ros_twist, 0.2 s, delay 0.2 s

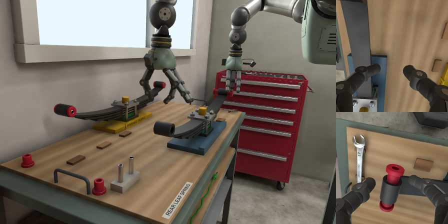R 390 -237 169, 4 -12 -99, -25 96 -13, 49, tips 0 -34 145, 23 102 130, 0 33 146, -23 99 132. L 507 314 191, 0 1 -100, 100 0 0, 33, tips 0 26 145, 23 -103 129, 0 -25 146, -23 -95 135. Base. Camera 183 967 343, 39 -88 -26, -91 -42 5

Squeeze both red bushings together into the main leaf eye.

right_twist: {linear: {x: 0.041, y: -0.002, z: 0.023}, angular: {x: 0.08, y: 0.13, z: 1.33}}
right_gripper: {position: 0.084}
right_thumb: {thumb_x: 0.000, thumb_y: -0.032, thumb_z: 0.000}
right_index: {index_x: 0.000, index_y: 0.000, index_z: 0.000}
right_middle: {middle_x: 0.000, middle_y: 0.032, middle_z: 0.000}
right_ring: {ring_x: 0.000, ring_y: 0.000, ring_z: 0.000}
left_twist: {linear: {x: 0.000, y: 0.000, z: 0.000}, angular: {x: 0.00, y: 0.00, z: 0.00}}
left_gripper: {position: 0.034}
left_thumb: {thumb_x: 0.000, thumb_y: 0.000, thumb_z: 0.000}
left_index: {index_x: 0.000, index_y: 0.000, index_z: 0.000}
left_middle: {middle_x: 0.000, middle_y: 0.000, middle_z: 0.000}
left_ring: {ring_x: 0.000, ring_y: 0.000, ring_z: 0.000}
cmd_vel: {linear: {x: 0.000, y: 0.000}, angular: {z: 0.00}}
